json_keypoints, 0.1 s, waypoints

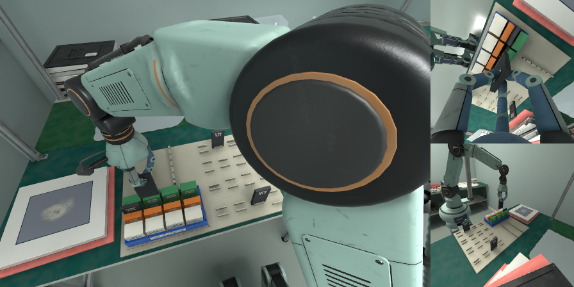R 366 309 991, -6 1 -100, 100 1 -6, 11, tips 0 -16 147, 10 6 146, -10 6 146. Base. Camera 52 190 1437, 63 -17 -75, -26 -96 0
{"arm": {"points": [372.9, 307.8, 1111.1, 351.0, 308.4, 992.2, 381.5, 308.6, 990.5], "thumb": [0.0, -16.0, 147.0], "index": [9.9, 6.4, 145.8], "middle": [-10.1, 6.3, 145.8]}, "base": [0.0, 0.0, 0.000]}

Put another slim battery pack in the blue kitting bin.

{"arm": {"points": [371.1, 311.6, 1102.9, 354.1, 312.8, 983.7, 374.1, 313.0, 982.5], "thumb": [0.0, -6.6, 143.0], "index": [9.6, 0.6, 144.4], "middle": [-9.3, 0.7, 144.1]}, "base": [-0.5, 0.6, 0.000]}
